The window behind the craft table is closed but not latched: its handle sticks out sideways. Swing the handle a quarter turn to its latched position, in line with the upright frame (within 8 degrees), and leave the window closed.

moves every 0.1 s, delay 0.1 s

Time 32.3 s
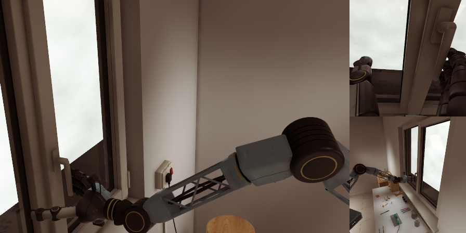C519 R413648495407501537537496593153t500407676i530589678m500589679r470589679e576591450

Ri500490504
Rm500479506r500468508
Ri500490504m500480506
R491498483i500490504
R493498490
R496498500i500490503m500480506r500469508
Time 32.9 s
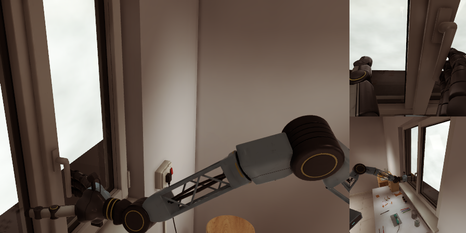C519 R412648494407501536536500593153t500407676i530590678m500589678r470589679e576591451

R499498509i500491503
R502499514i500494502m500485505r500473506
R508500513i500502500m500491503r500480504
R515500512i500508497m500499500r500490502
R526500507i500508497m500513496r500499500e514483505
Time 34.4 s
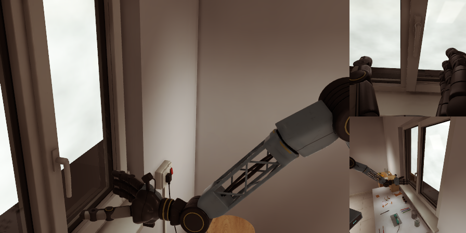C519 R449647492405500532532500595153t500407676i530591678m500591678r470590678e599569456

hold
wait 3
R500500499
hold
hold
hold
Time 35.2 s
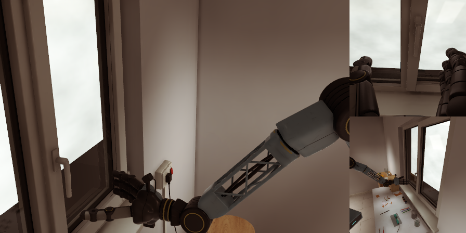C519 R449648491405500532532500595153t500407676i530591678m500591678r470590678e599569456

hold
hold
hold
hold
hold
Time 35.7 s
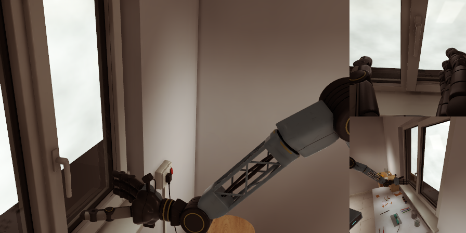C519 R449648491405500532532500595153t500407676i530591678m500591678r470590678e599569456

hold
hold
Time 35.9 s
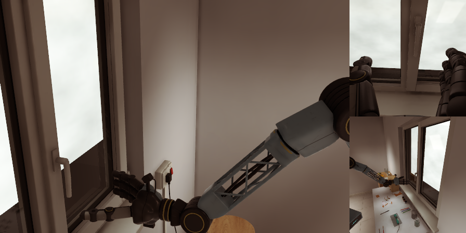C519 R449648491405500532532500595153t500407676i530591678m500591678r470590678e599569456

hold
hold
hold
hold
hold
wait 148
done
